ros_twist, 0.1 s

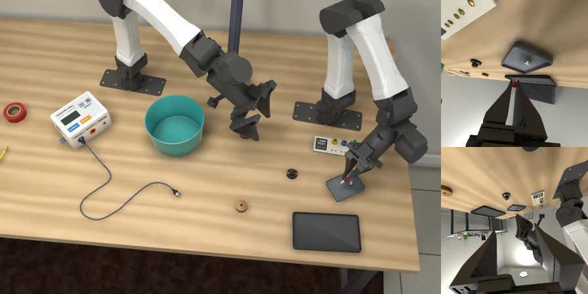R 232 123 142, 16 77 -61, -98 20 0, 75. L 281 367 52, 56 -49 -67, 61 79 -7, 9. Camera 926 191 1188, -50 -13 -86, -22 98 -1

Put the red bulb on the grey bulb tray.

right_twist: {linear: {x: 0.000, y: 0.000, z: 0.000}, angular: {x: 0.00, y: 0.00, z: 0.00}}
right_gripper: {position: 0.075}
left_twist: {linear: {x: 0.010, y: 0.010, z: -0.017}, angular: {x: 0.02, y: -0.03, z: 0.01}}
left_gripper: {position: 0.006}
